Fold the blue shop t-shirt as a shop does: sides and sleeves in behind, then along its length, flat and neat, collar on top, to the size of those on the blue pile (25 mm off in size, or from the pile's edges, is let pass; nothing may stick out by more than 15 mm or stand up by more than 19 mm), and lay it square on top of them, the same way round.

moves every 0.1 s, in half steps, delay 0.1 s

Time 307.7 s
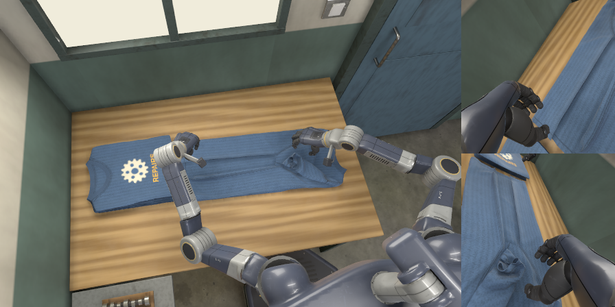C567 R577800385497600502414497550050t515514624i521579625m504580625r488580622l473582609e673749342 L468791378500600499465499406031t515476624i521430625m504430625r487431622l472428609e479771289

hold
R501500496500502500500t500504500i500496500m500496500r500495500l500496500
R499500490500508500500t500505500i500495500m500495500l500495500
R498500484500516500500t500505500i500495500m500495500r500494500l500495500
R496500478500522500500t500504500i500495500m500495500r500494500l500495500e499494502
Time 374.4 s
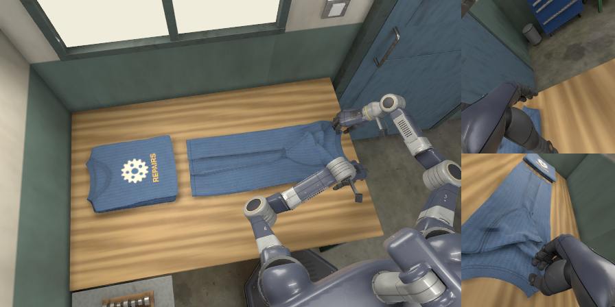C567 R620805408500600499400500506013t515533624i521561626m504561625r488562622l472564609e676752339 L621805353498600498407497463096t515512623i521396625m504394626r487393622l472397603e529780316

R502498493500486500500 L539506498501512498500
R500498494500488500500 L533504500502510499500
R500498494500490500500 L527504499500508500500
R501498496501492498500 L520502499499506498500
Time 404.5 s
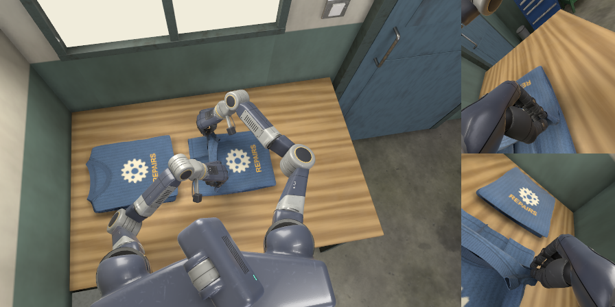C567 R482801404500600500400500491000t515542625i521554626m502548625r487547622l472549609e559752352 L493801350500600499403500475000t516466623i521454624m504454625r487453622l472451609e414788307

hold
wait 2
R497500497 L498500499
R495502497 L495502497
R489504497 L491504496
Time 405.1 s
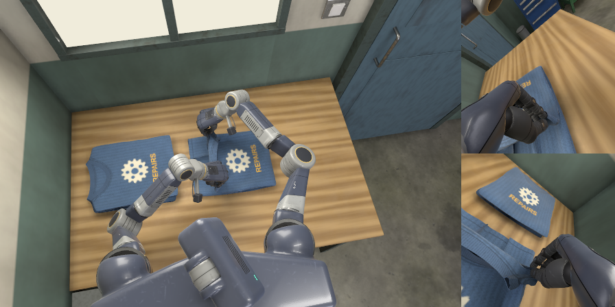C567 R482802404500600500400500492000t515542625i521554626m502548625r487547622l472549609e559752352 L493801350500600499403500475000t516466623i521454624m504454625r487453622l472451609e414789307

R484506496 L484506496
R482508494 L480508493
R481512497 L479512491
R479514497 L480514493
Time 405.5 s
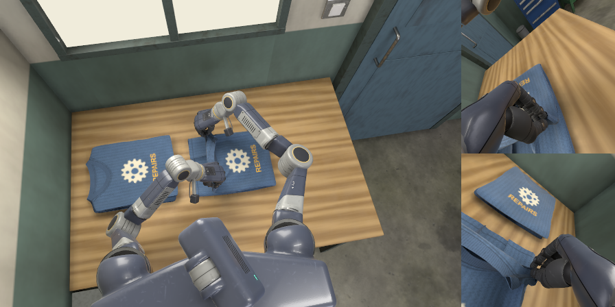C567 R479803403500600500400500491000t515542625i521554626m502548625r487547622l472549609e557753352 L490803350500600499403500474000t516466623i521454624m504454625r487453622l472451609e412790304

R478514495 L478516495
R480514495 L480516495
R480516495 L482516494500498500500
R483518496 L484518494
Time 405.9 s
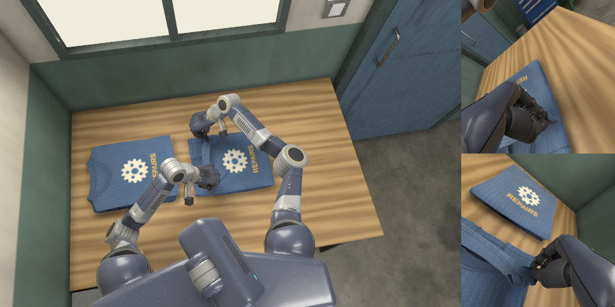C567 R474807403500600500400500491000t515542625i521554626m502548625r487547622l472549609e552755353 L485807349500600500403500474000t516466623i521454624m504454625r487453622l472451609e411793297

R484518496 L484520494
R487520497 L486520495
R486522495 L486520495
R486522495 L488522495
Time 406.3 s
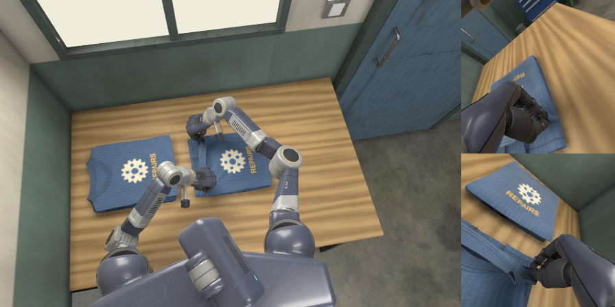C567 R471811403500600500400500491000t515542625i521554626m502548625r487547622l472549609e549756353 L482811348500600500404500474000t516466623i521454624m504454625r487453622l472451609e411795293

R489520497 L489522497
R491518498 L491520496
R493516498 L493518498
R495510497 L497512497
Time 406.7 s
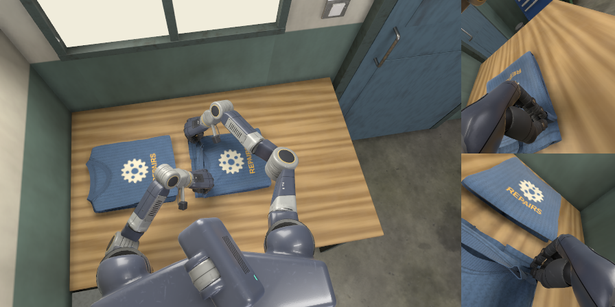C567 R468817402500600500400500491000t515542625i521554626m502548625r487547622l472549609e546759352 L479816347500600500404500474000t516466623i521454624m504454625r487453622l472451609e412798288

R498504499 L497506497
R499502498
hold
hold
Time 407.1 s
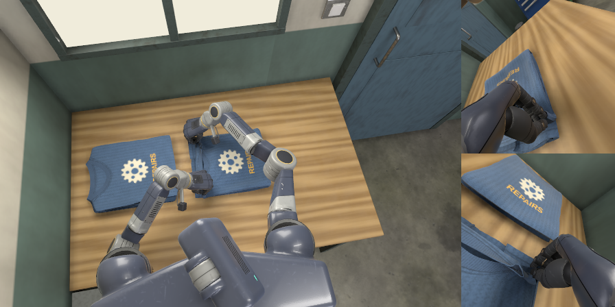C567 R468818402500600500400500491000t515542625i521554626m502548625r487547622l472549609e545759352 L479818347500600500403500474000t516466623i521454624m504454625r487453622l472451609e412798287

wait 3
Rt505537479 Lt504467484m501509494
R499498498501500502500t503521489i499490495m502500498r499510502l497509503 Lt502479492i499505497m500497498r499490502l497491502
Rt500489500i500515501m501522502r498524503l496526503 L499498498501500502500t500507501i501476504m499474502r498476502l498479503
R499498498499500502500t500467501i500532500m502541502r497540501l500533501 Lt499528502i501460502m499462503r499462501l499463500
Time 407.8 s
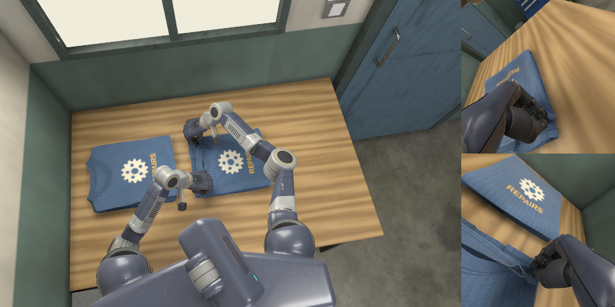C567 R468818402500600500400500492000t516542624i522555626m503550625r487552623l470554611e545759352 L479818347500600499403500474000t515465623i521452625m503450625r487447623l471446611e412798287

R499496498499500504500t499459500i499529499m501532500r501528499l502527498e501496502 L499498498501500504500t499535502i500460500m501464500r500473499l501471498
R501496498499500504500t499461498i499522498m501516499r503514498l502516497 L499498498499500504500t500525500i498471496m501480498r502486498
R501496498499500504500t500474495m500507498r502507498l502509497 L499496498499500504500t500509499i499490498m501492498r502492498l502492497
R499496498499500504500t501493499l501507498 L500496500499500504500t500501499i500499499r501494499
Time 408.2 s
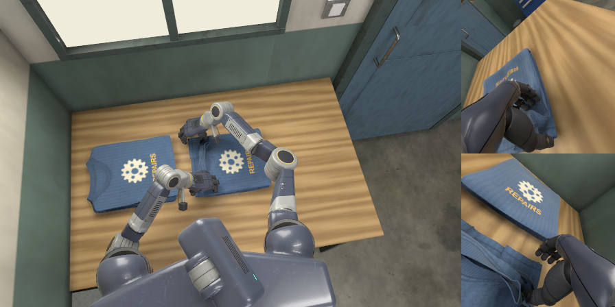C567 R467817402497600499400497491070t515501624i521587626m504585626r487585623l471585610e546759352 L478817347497600499404497474071t515496625i521409625m504412626r487416622l471413610e411798289

R499496498499500504500t500505501r500504499 L499496498499500504500i501503501l502498499
R499496498500500506500t499509502 L499496498500500506500
R499496496500500506500t499506501 L499496498l501501501
R499494496499500504500 L499496498499500504500
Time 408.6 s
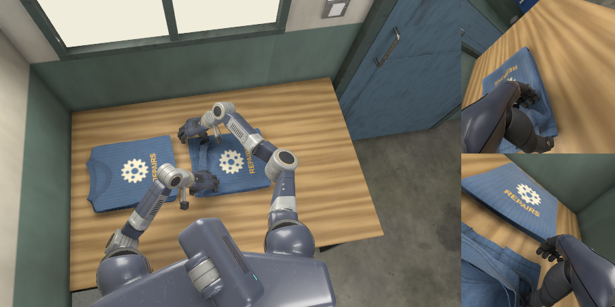C567 R467817402493600499401493492072t515502624i521590625m504590625r487590622l472591609e547760351 L478817347493600499404493474070t515496624i521410625m504411625r488411622l473410608e411797291

R499496496499500504500 L499496498499500504500l499500500
R499496498499500504500t500501500 L498496499500500506500l499499500
R499496498499500504500 L498496499
R499496498500500506500 L499496498499500504500l500497499
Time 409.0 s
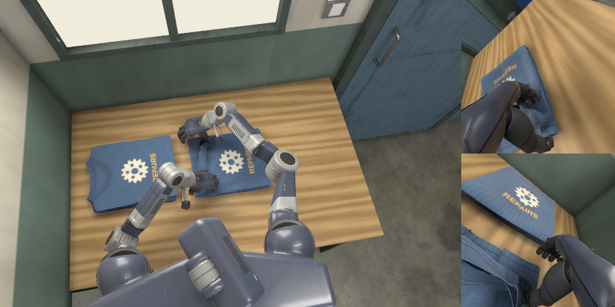C567 R467816402489599498401489492071t515504624i521590625m504590625r488590622l472591609e548761351 L478816347489599498404489474070t515496624i521411625m504411625r488411622l472410609e411795294

R499496496 L499496496500500506500
R499496496499500504500 L499496498
R499496498499500504500 L499496498499500504500
R499496498499500504500 L498498499499500504500
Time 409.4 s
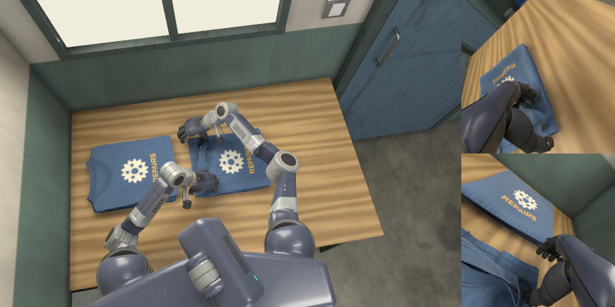C567 R466815402486599497401485492070t515504624i521590625m504590625r488590622l472591609e548762350 L477815347486599498404486474070t515496624i521411625m504411625r488411622l473409609e410794295

R499496498501500504500 L499498498501500504500
L499498498
R501498498501500502500 L499498498499500502500
L499498498
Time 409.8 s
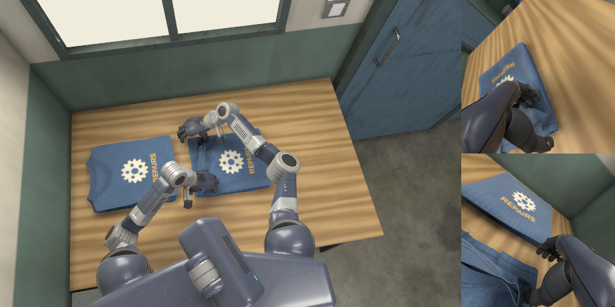C567 R466815402483599497402483492070t515504624i521590625m504590625r488590622l472591609e549763350 L477815347483598497405483474070t515496624i521411625m504411625r488411622l473409608e410793297

R499498498
hold
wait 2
R499494496
R499490496499500502500 L501498498
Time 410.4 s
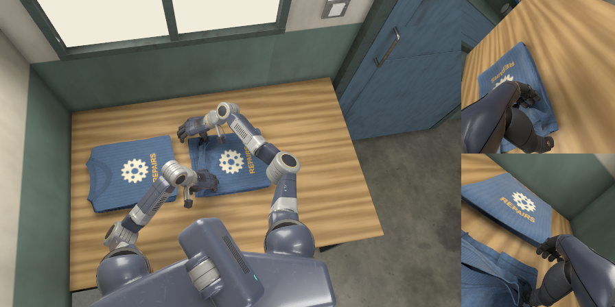C567 R466815402483599497402483492070t515504624i521590625m504590625r488590622l472591609e549763350 L477815347483598497405482474070t515496624i521411625m504411625r488411622l473409608e410793297

R497486497 L501498498501500502500
R495480497501500502500 L502498499501500504500
R495472497501498504500 L504500499499500504500
R498472499500498506500 L504500499499500504500
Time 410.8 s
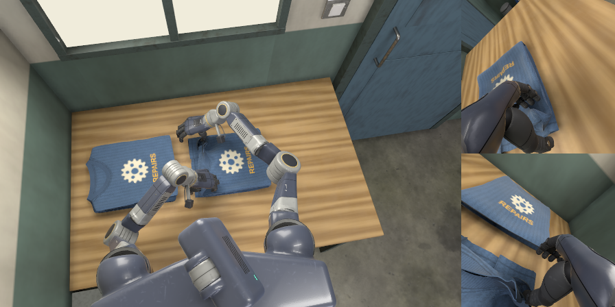C567 R465812402482598497402481492070t515504624i521590625m504590625r488590622l472591609e549762350 L477815347481598497405481474070t515496624i521411625m504411625r488411622l473409608e411793298

R499478498498500507500 L504498499500500506500
R503484497498500507500 L504498499500500506500
R514492496500500506500 L504500499500500506500
R526494495500500506500 L504500499500500506500
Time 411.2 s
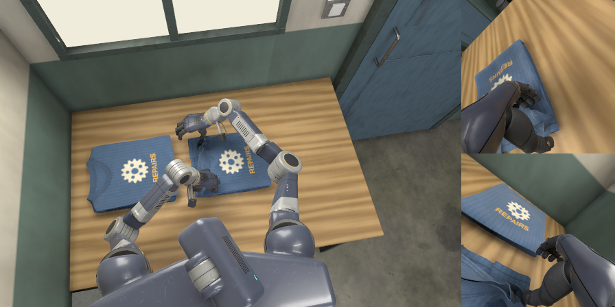C567 R465807402476597495403476491070t515504624i521590625m504590625r488590622l472591609e551762350 L478815347477597496406477474070t515496624i521411625m504411625r488411622l473409608e411791302

R535496493499500504500e529504492 L504498499500500506500
R539498492499500504500e532506490 L506498498500500506500
R539498492500500506500e530510488 L506498498499500504500
R535498493498500507500 L504498499499500504500
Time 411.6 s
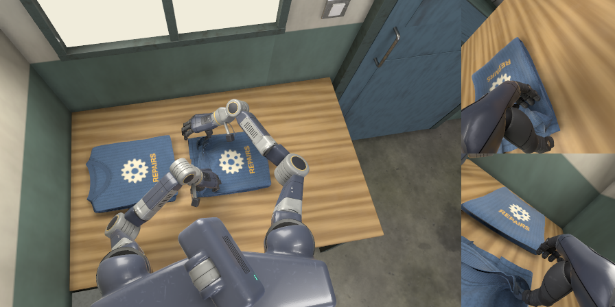C567 R472807401473596495404473491070t515504624i521590625m504590625r488590622l472591609e557764348 L479815347473596496407472474070t515496624i521411625m504411625r488411622l473409608e412790304

R527502493498500507500 L504498499500500506500
R517508495500500506500 L504500499500500506500
R514516496499500504500 L502500499500500506500
R509524496499500504500 L502498499499500504500
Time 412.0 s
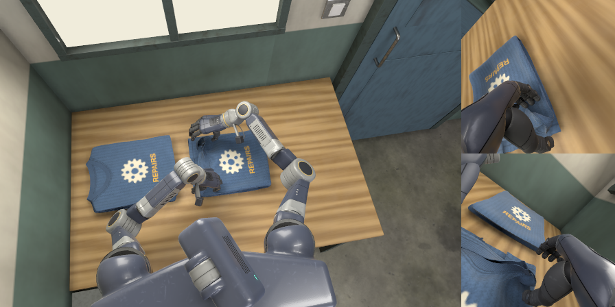C567 R478807400468595494406468492070t515504624i521590625m504590625r488590622l472591609e561767345 L479814348469595495409468475070t515496624i521411625m504411625r488411622l473409608e413788307

R505526497499500504500 L502498499499500504500
R503522497
R501516496 L501500498501500502500
R501508496501500502500
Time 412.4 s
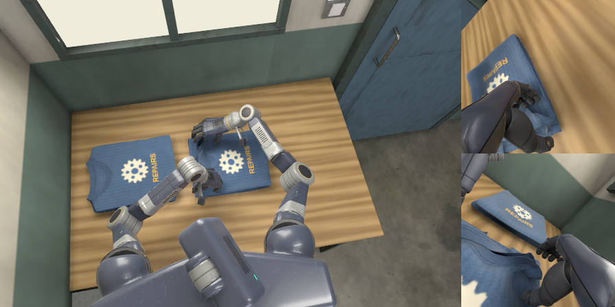C567 R479813400465594494407465492070t515504624i521590625m504590625r488590622l472591609e561770343 L480814348465594494410465475070t515496624i521411625m504411625r488411622l473409608e414787309

hold
hold
hold
R498498499
R493500498 L496498499
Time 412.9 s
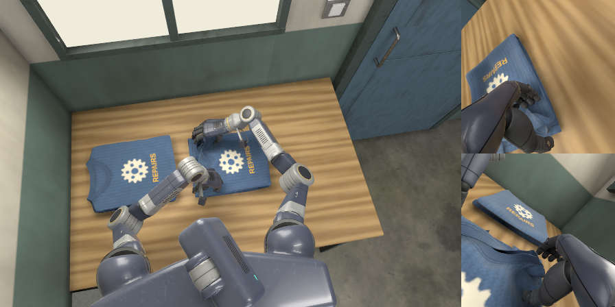C567 R479814399464593494407464492070t515504624i521590625m504590625r488590622l472591609e561771343 L480814348465593494410465475070t515496624i521411625m504411625r488411622l473409608e414787309

R489500497 L491500496
R484500496 L488500495e489498499
R478500495 L484500494
R474498494 L480498495
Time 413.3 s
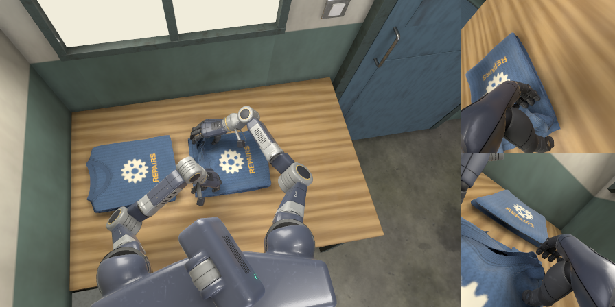C567 R477814399464593494407464492070t515504624i521590625m504590625r488590622l472591609e560771343 L478815347465593494410465475070t515496624i521411625m504411625r488411622l473409608e413787308

R469498493 L478500493
R467500494e480492509 L476500494
R467500494 L476500494
R467500494500500500500 L476500494
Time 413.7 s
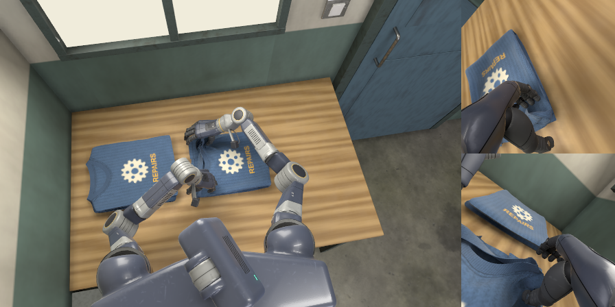C567 R471814398465593494407464492070t515504624i521590625m504590625r488590622l472591609e556771345 L474815347465594494410465475070t515496624i521411625m504411625r488410622l473409608e410788305

R467500492 L475500492
R465498493 L476500494
R467498492 L476500494
R469500493 L476500494
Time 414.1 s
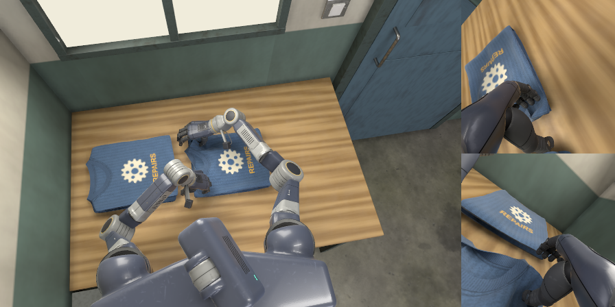C567 R463815397465593493407464492070t515504624i521590625m504590625r488590622l472591609e552770346 L468815346465594494410465475070t515496624i521411625m504411625r488410622l473409608e408789301

R467500494 L476498494
R467498494 L476498494
R469498492 L476500494
R469498492 L478500493
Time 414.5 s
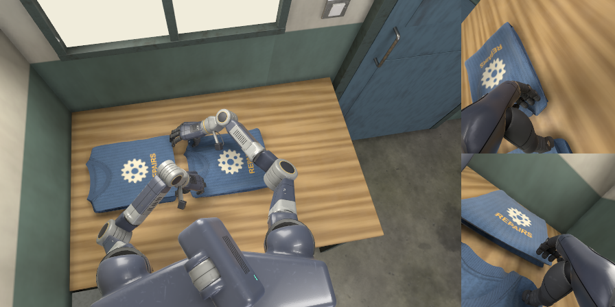C567 R456815396465593493407464492070t515504624i521590625m504590625r488590622l472591609e547770346 L463815345465594494410465475070t515496624i521411625m504411625r488410622l473409608e405790298

R469498493 L478498493
R469498492e477490508 L478496493
R473496492 L480494495
R476492494 L483492496
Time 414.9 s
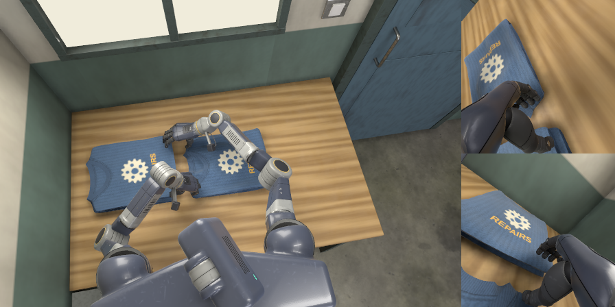C567 R448815395465593493407464492071t515504624i521590625m504590625r488590622l472591609e541768348 L457814343465594494410465475070t515496624i521411625m504410625r488410622l473409608e403791294

R482490494 L485492498
R486490495 L489494497
R491492496 L493496496
R495496497t500501500 L495496497
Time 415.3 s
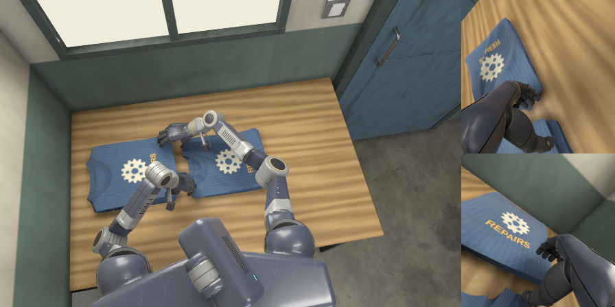C567 R444813394465593493407464492071t515504624i521590625m504590625r488590622l472591609e539767348 L454813343465594494410465475070t515496624i521411625m504410625r488410622l473409608e402791293

hold
R499498498
hold
hold
Rt500502500
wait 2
R503498497
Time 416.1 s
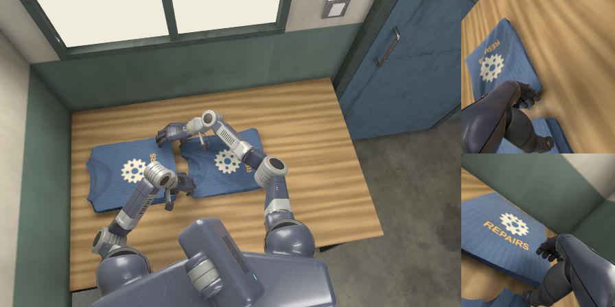C567 R444813394465593493407464492070t515504624i521590625m504590625r488590622l472591609e539767348 L453813343465593494410465475070t515496624i521411625m504410625r488410622l473409608e402791293

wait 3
Rt500501501
hold
R501494498
R504486499
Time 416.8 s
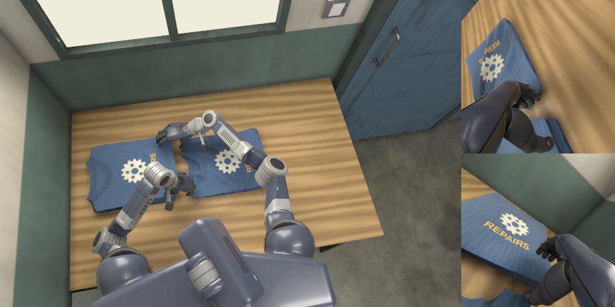C567 R444813394465593493407464492070t515505625i521590625m504590625r488590622l472591609e539767348 L453813343465594494410465475070t515496624i521411625m504410625r488410622l473409608e402791293

R506478498
R510478499
R513482501t500500499
R519488501
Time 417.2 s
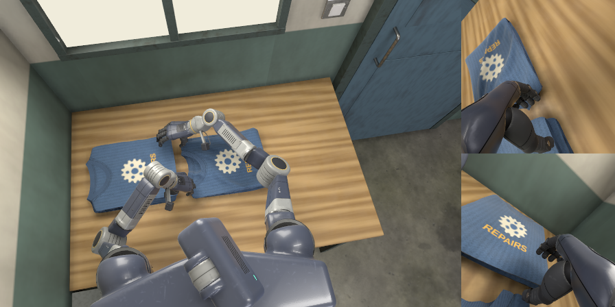C567 R445809395465593493407464492069t515505625i521590625m504590625r488590622l472591609e542766349 L453813343465594494410465475070t515496624i521411625m504410625r488410622l473409608e402791293

R528494503t500499499
R534498504t500499500
R538500505
R543500505e525498500
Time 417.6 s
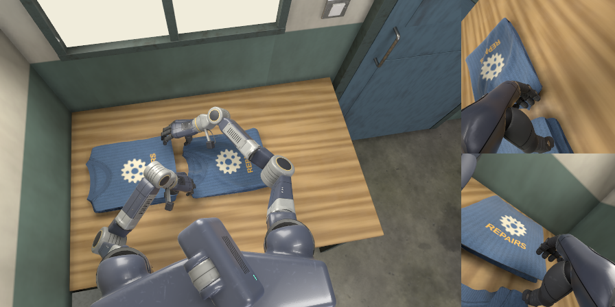C567 R450808396465593494407464492070t515505624i521590625m504590625r488590622l472591609e545767348 L453813343465594494410465475070t515496624i521411625m504410625r488410622l473409608e402791293

R543500507
R543500507
R543502505
R539504506
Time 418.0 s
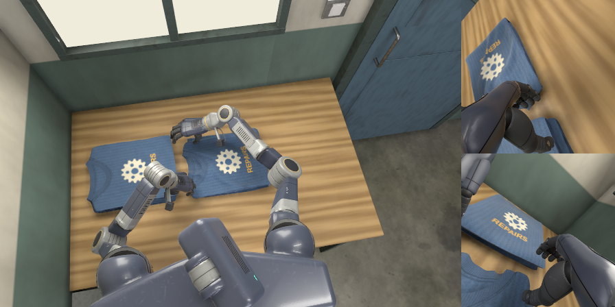C567 R460808397464593494407464492070t515504624i521590625m504590625r488590622l472591609e551767347 L454813343465594494410465475070t515496624i521411625m504410625r488410622l473409608e402791293

R534506506
R530512505
R528518503
R523522502
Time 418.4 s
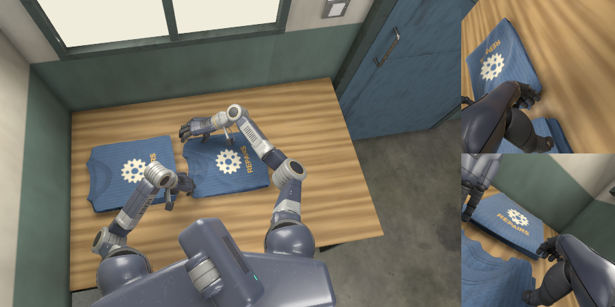C567 R468810399464593494407464492070t515504624i521590625m504590625r488590622l472591609e555769346 L454813343465593494410465475070t515496624i521411625m504410625r488410622l473409608e402791293

R517520502
R513516501
R508510498
R506504498
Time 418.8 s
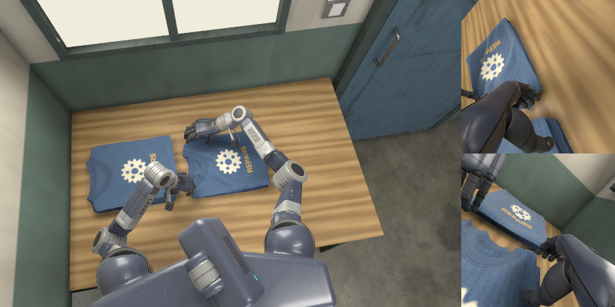C567 R472815400464593493407464492070t515504624i521590625m504590625r488590622l472591609e555770345 L454813343465593494410465475070t515496624i521411625m504410625r488410622l473409608e402791293

R506500498
R508498500
R511498501
R514498505
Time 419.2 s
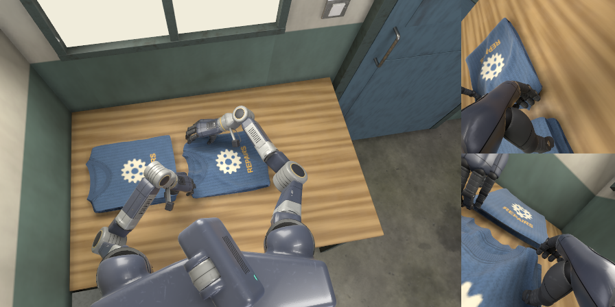C567 R473815400464593493407464492070t515504624i521590625m504590625r488590622l472591609e556771345 L454813343465593494410465475070t515496624i521411625m504410625r488410622l473409608e402791293

R514498505e503490505
R515498502
R515498502
R511498501
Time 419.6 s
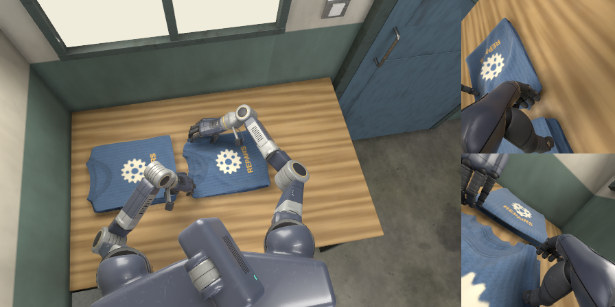C567 R476815402465593493407464492070t515504624i521590625m504590625r488590622l472591609e557769345 L454813343465593494410465475070t515496624i521411625m504410625r488410622l473409608e402791293

R508498500
hold
hold
hold
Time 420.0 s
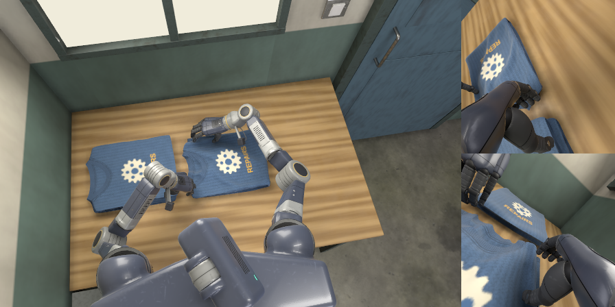C567 R478815402464593493407464492070t515504624i521590625m504590625r488590622l472591609e558769345 L454813343465593494410465475070t515496624i521411625m504410625r488410622l473409608e402791293

R501500498
R502502499
R502504499
R500502500
R501502502
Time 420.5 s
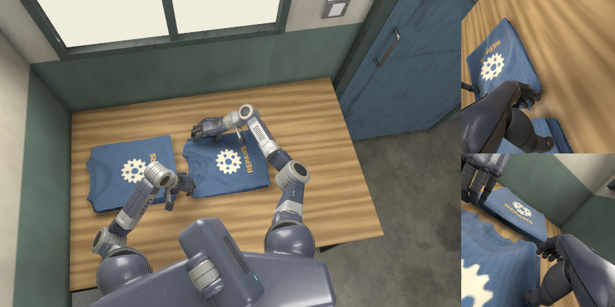C567 R478816402465593493407464492070t515504624i521590625m504590625r488590622l472591609e557769345 L454813343465593494410465475070t515496624i521411625m504410625r488410622l473409608e402791293

R503500503
R503498505
R502498506
R502498508
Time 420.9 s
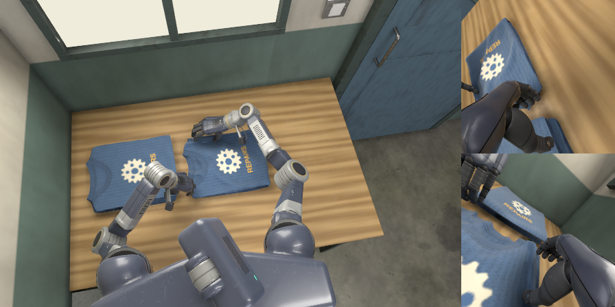C567 R479816404464593493407464492070t515504624i521590625m504590625r488590622l472591609e556769345 L454813343465593494410465475070t515496624i521411625m504410625r488410622l473409608e402791293

R503498510
R503498510
R502498508
R502498506
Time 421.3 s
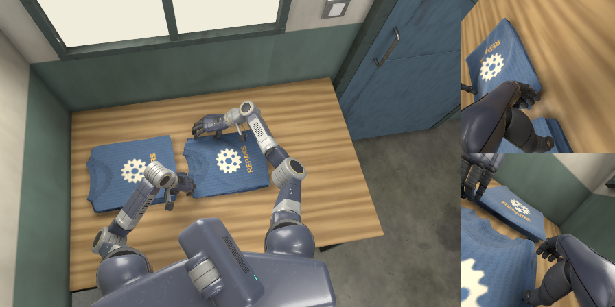C567 R479816406464593493407464492070t515504624i521590625m504590625r488590622l472591609e553767347 L454813343465593494410465475070t515496624i521411625m504410625r488410622l473409608e402791293

R501500504
hold
R499498498t499499500
hold
hold
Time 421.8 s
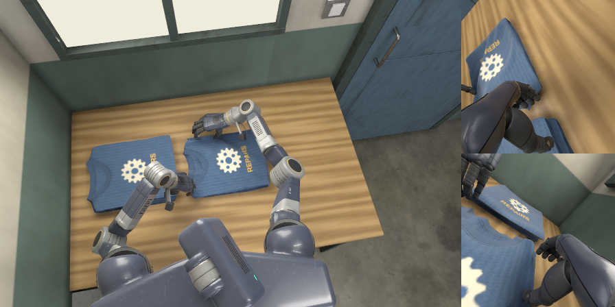C567 R479816407464593493407464492071t515504625i521590625m504590625r488590622l472591609e552767348 L454813343465593494410465475070t515496624i521411625m504410625r488410622l473409608e402791293

R503498497
R506498498
R508500498
R508498500
R510498499t499500499
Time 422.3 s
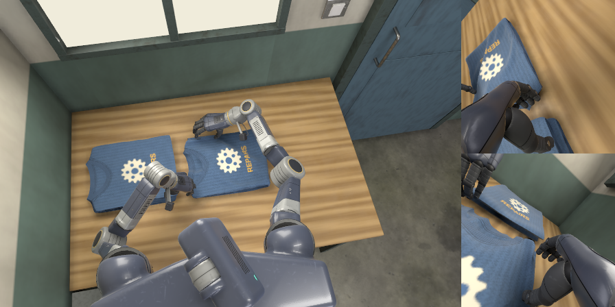C567 R480816407465593493407464492070t515504625i521590625m504590625r488590622l472591609e553767347 L454813343465593494410465475070t515496624i521411625m504410625r488410622l473409608e402791293

R513498501
R515500500
R515498500t501500500
R512498499t501500501
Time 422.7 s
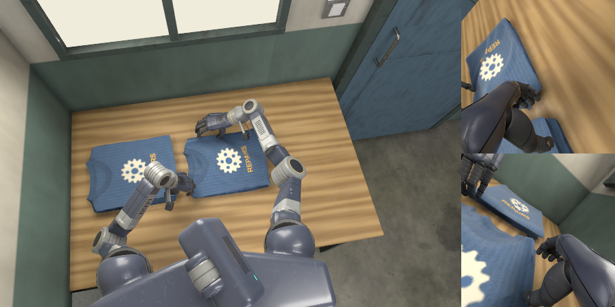C567 R483816408464593493407464492070t514504624i521590625m504590625r488590622l472591609e554766347 L454813343465593494410465475070t515496624i521411625m504410625r488410622l473409608e402791293

R512498499
R513500501
R511500501
R506498498
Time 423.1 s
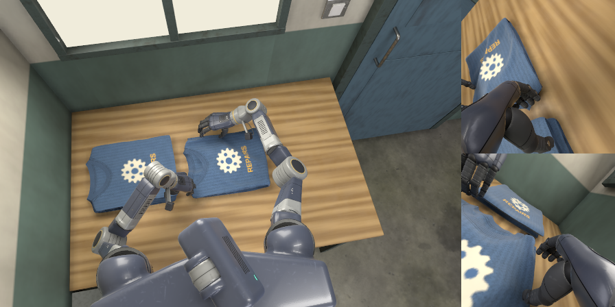C567 R486816409464593493407464492070t515505625i521590625m504590625r488590622l472591609e555766347 L454813343465593494410465475070t515496624i521411625m504410625r488410622l473409608e402791293

R505498497t500499500
R503498497
hold
hold
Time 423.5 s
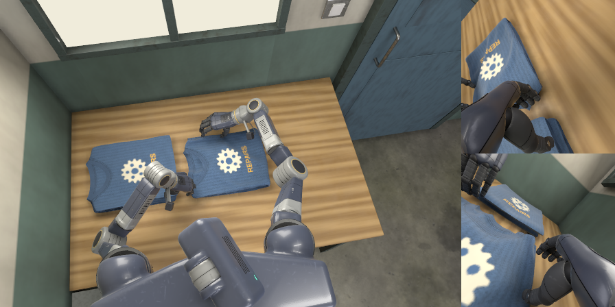C567 R486816409464593493407464492070t515505625i521590625m504590625r488590622l472591609e555766347 L454813343465593494410465475070t515496624i521411625m504410625r488410622l473409608e402791293

Rt500499499
hold
R499496498t500498499 L499496498
R501492498t500499500 L499492498
R501484496 L500486500
R501478496 L498482501
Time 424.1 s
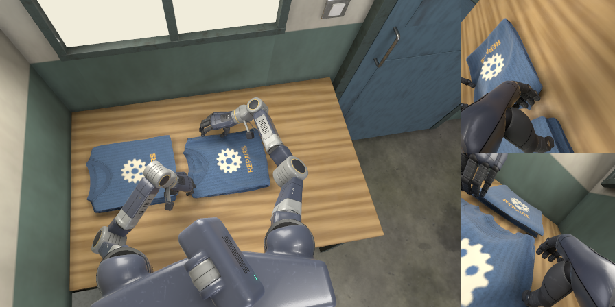C567 R487815409465593493407464492071t515504624i521590625m504590625r488590622l472591609e555766347 L453812343465593494410465475070t515496624i521411625m504410625r488410622l473409608e402791293

R501472498 L497476503e489482521
R503466497t500501500 L495470505e478472526
R507466494499500498500e517484504 L492468510e474464527
R508468490501500496500 L491470513499500498500e471462524
